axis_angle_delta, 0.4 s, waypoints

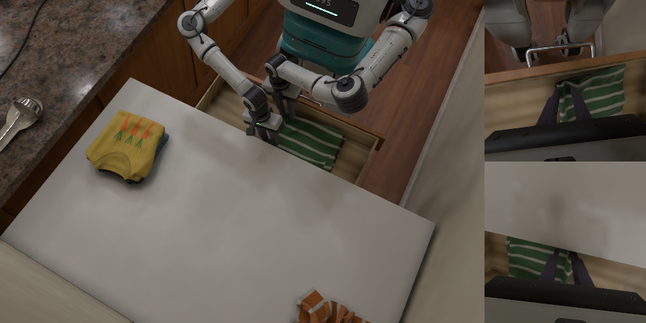R 393 -11 745, -7 24 -97, 1 -97 -24, 30. L 262 -11 745, -2 24 -97, -1 97 24, 30. Base. Camera 1093 274 2121, -38 -22 -90, -49 87 0

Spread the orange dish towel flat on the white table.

right position: 0.8 -1.1 12.3; rotation: 0.00 -1.00 -0.01 3.6
left position: 1.0 1.9 12.3; rotation: -0.15 -0.28 0.95 6.3
base: 0.0 0.0 0.0
